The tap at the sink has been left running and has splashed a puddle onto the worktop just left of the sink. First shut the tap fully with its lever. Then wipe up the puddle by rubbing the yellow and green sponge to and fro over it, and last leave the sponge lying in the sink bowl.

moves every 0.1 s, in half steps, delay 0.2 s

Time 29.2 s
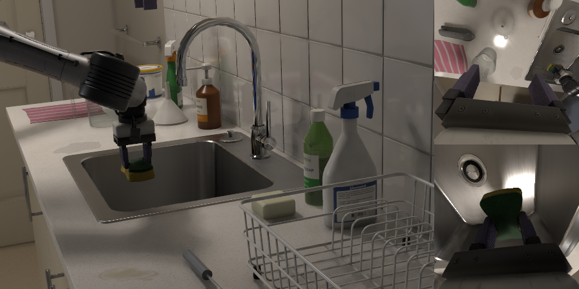C514 R444621682499600500406499467045e444551604 L447531790500600500533500406094e370496817

R500604500
R500596500
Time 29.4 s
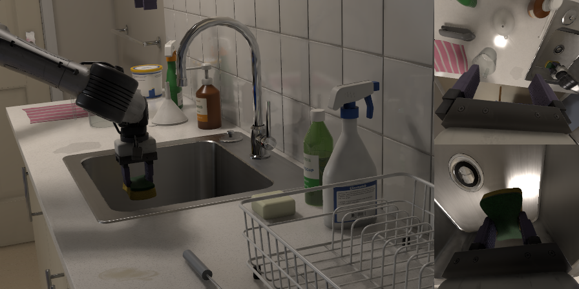C514 R443633682499600500406499467045e442557605 L447531790500600500533500406094e370496817

R500576502
R500560500
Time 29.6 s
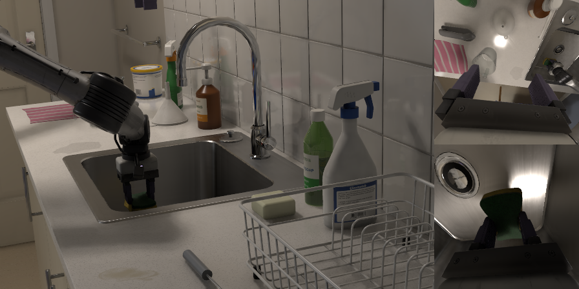C514 R444644682499600500406499467045e440562607 L447531790500600500533500406094e370496817

R500548500
R500540500
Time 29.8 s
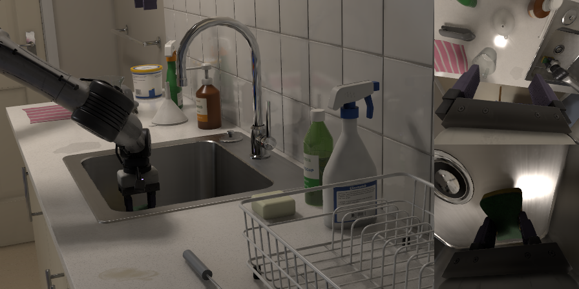C514 R443651682499600500406499467045e438567609 L447531790500600500533500406094e370496817

R500522500
hold
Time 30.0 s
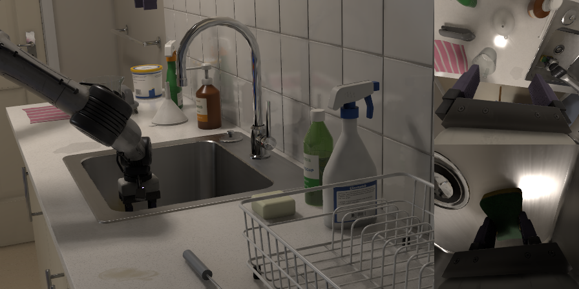C514 R443656682500600500406500467045e437569611 L447531790500600500533500406094e370496817

hold
hold
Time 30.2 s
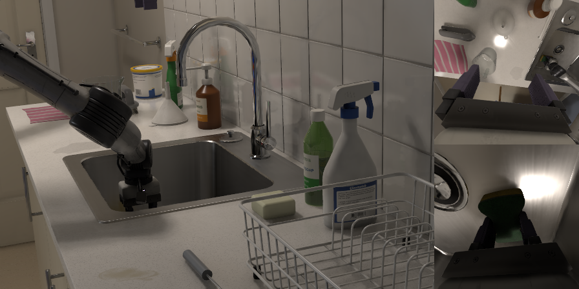C514 R444657682500600500406500467046e436570612 L447531790500600500533500406094e370496817

R500500500
hold
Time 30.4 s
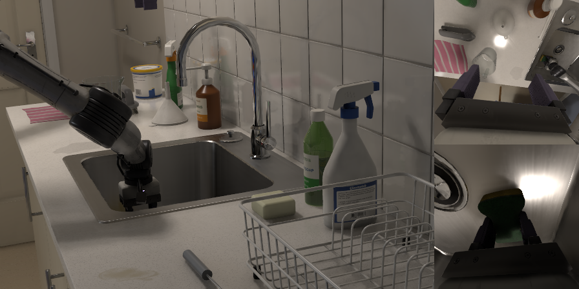C514 R444657682500600500406500467046e436570612 L447531790500600500533500406094e370496817

hold
hold
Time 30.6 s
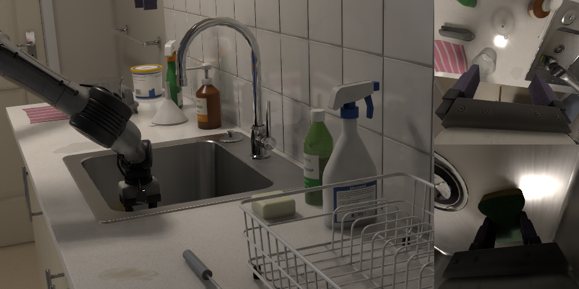C514 R444657682500600500406500467046e436570612 L447531790500600500533500406094e370496817

R500500500
hold
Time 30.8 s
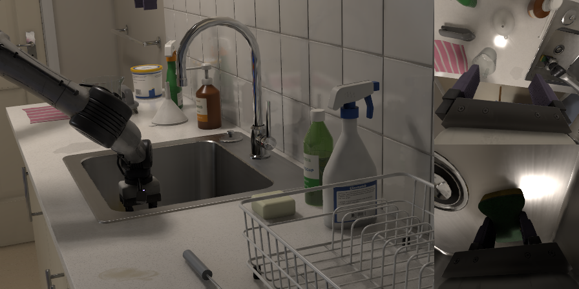C514 R444657682500600500406500467046e436570612 L447531790500600500533500406094e370496817

hold
hold
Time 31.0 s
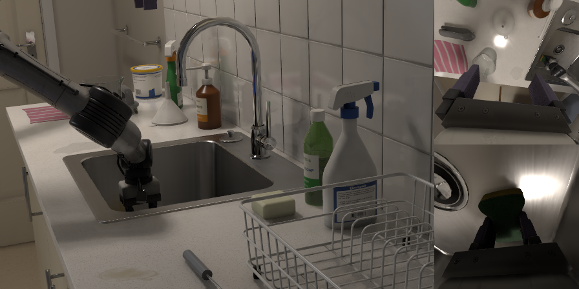C514 R444657682500600500406500467046e436570612 L447531790500600500533500406094e370496817

R500502500500500500529
hold
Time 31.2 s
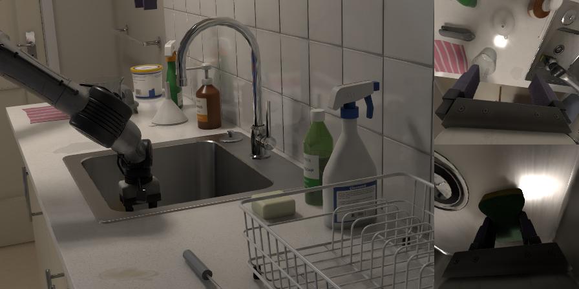C514 R444657682500600500406500467046e436570612 L447531790500600500533500406094e370496817

hold
hold
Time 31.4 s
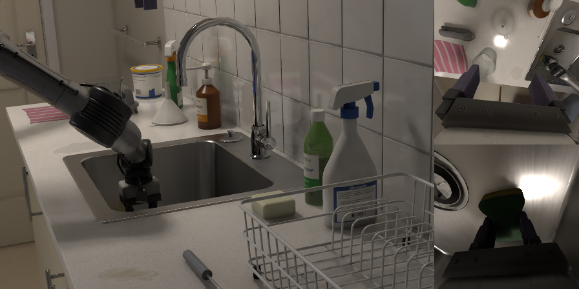C514 R444657682500600500406500467046e436570612 L447531790500600500533500406094e370496817

hold
hold
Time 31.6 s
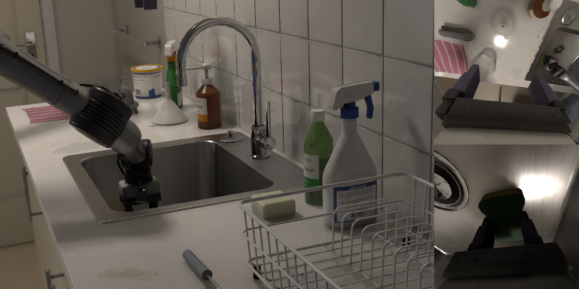C514 R444657682500600500406500467055e436570612 L447531790500600500533500406094e370496817

hold
hold
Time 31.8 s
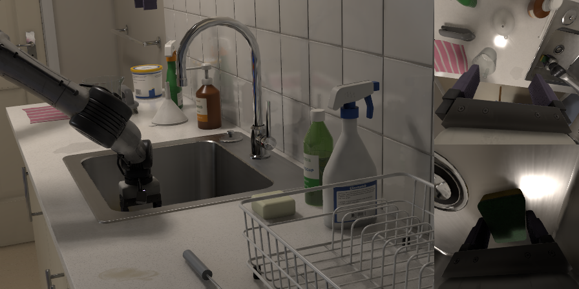C514 R444657682500600500406500467073e436570612 L447531790500600500533500406094e370496817

R500498500500500500519
R498488500
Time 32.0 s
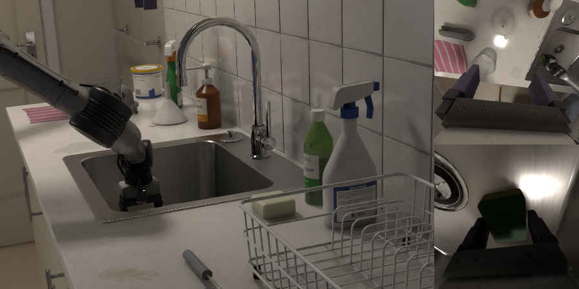C514 R444657682500600500406500467075e436570612 L447531790500600500533500406094e370496817

R498470498
R500450498
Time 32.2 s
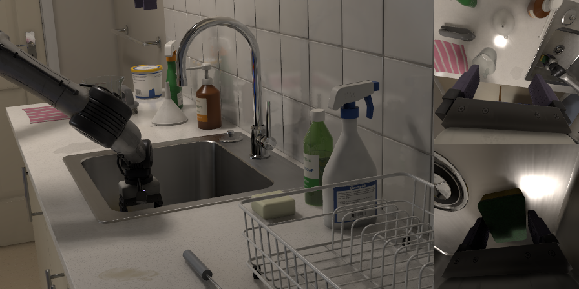C514 R444657682500600500406500467075e436570612 L447531790500600500533500406094e370496817

R502436498
R500422500
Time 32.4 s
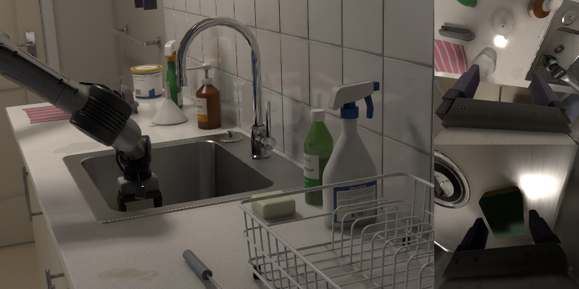C514 R443653682500600500406500467082e437569611 L447531790500600500533500406094e370496817

R500406500
R500398500
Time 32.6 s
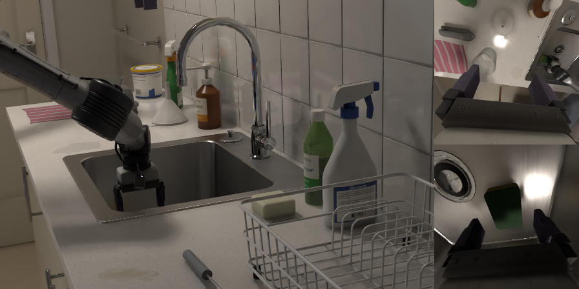C514 R444646682500600500406500467094e438566608 L447531790500600500533500406094e370496817

R500398500
R496398499
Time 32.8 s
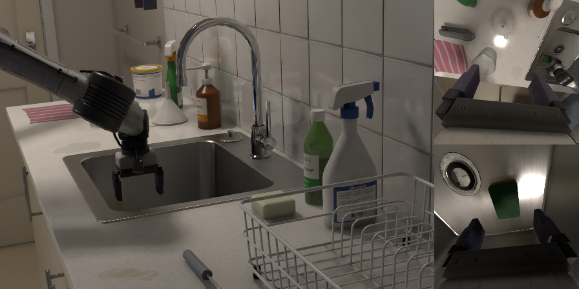C514 R444635682500600500406500467094e440561606 L447531790500600500533500406094e370496817

R492396497
R487402496e514446486
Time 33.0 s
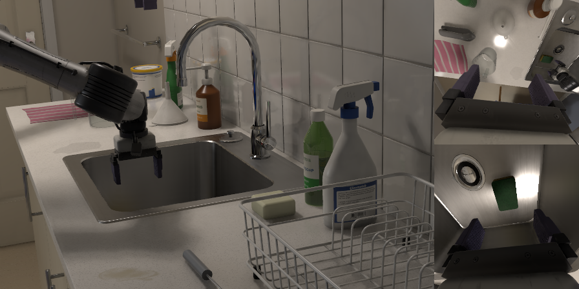C514 R443624682500600500406500467094e441556604 L447531790500600500533500406094e370496817

R483410493e510454487
R483426493e506466489
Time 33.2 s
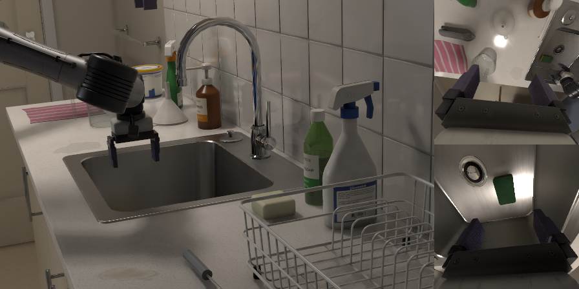C514 R442613681500600500406500467094e443551602 L447531790500600500533500406094e370496817

R485444495e505472493
R490466498e505480497
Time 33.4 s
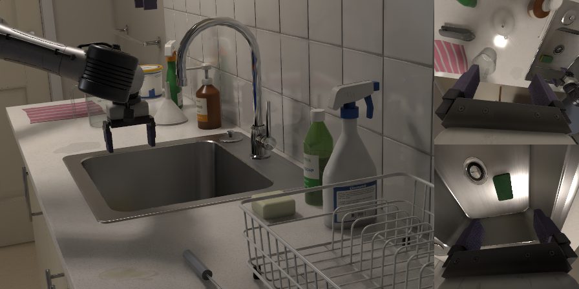C514 R441604681500600500406500467094e444546600 L447531790500600500533500406094e370496817

R496486499e502492502
R500498500
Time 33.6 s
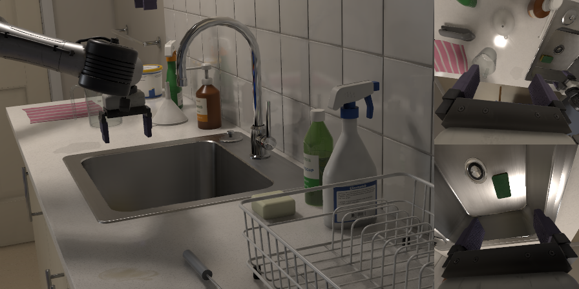C514 R439599680500600500406500467094e444543599 L447531790500600500533500406094e370496817

hold
hold
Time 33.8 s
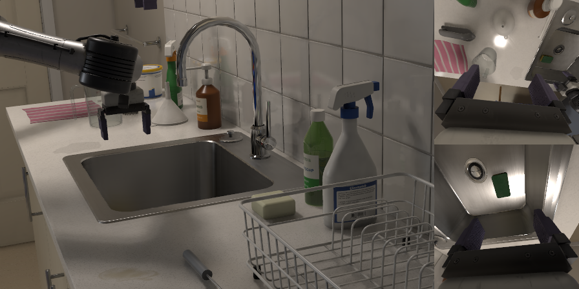C514 R439598680500600500406500467094e445542599 L447531790500600500533500406094e370496817

hold
hold
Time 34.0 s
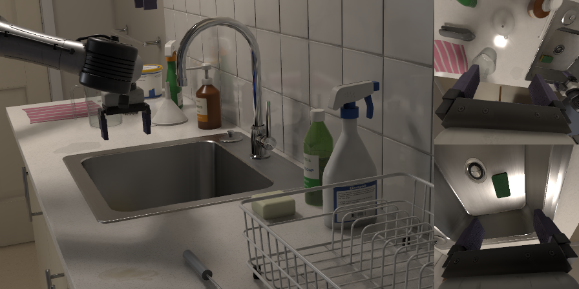C514 R439598680500600500406500467094e445542599 L447531790500600500533500406094e370496817

hold
hold
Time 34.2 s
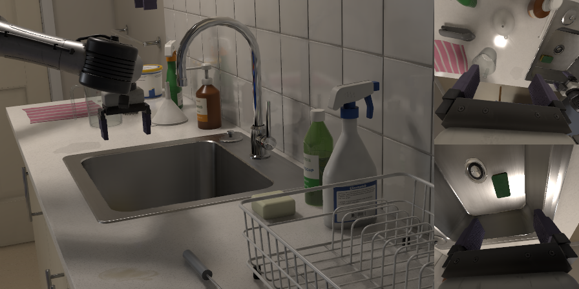C514 R439598680500600500406500467094e445542599 L447531790500600500533500406094e370496817

hold
hold
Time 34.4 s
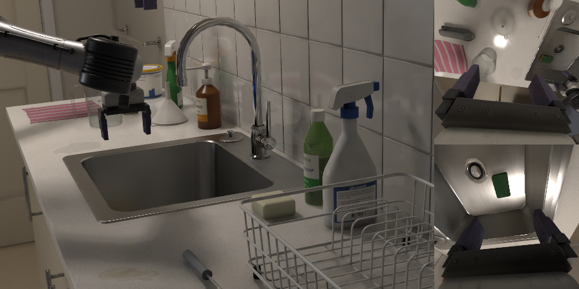C514 R439598680500600500406500467094e445542599 L447531790500600500533500406094e370496817

hold
hold
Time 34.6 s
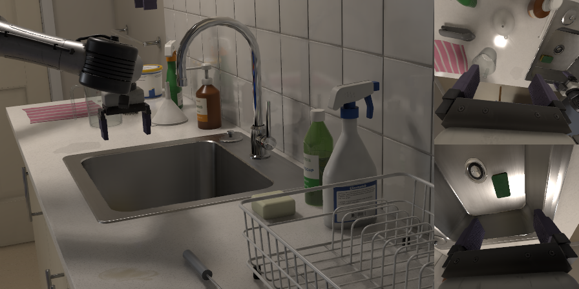C514 R439598680500600500406500467094e445542599 L447531790500600500533500406094e370496817

hold
hold
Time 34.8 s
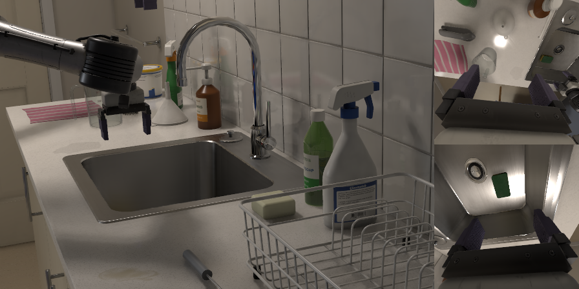C514 R439598680500600500406500467094e445542599 L447531790500600500533500406094e370496817

hold
hold
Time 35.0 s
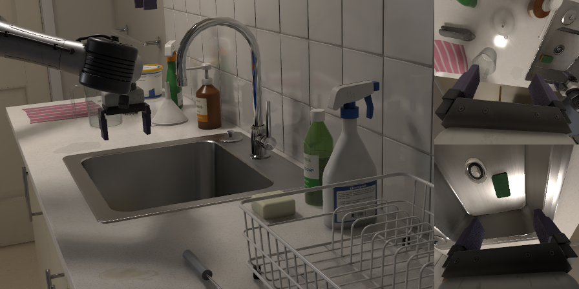C514 R439598680500600500406500467094e445542599 L447531790500600500533500406094e370496817

hold
hold
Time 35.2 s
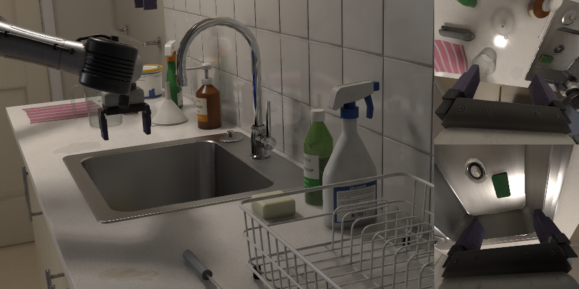C514 R439598680500600500406500467094e445542599 L447531790500600500533500406094e370496817

done
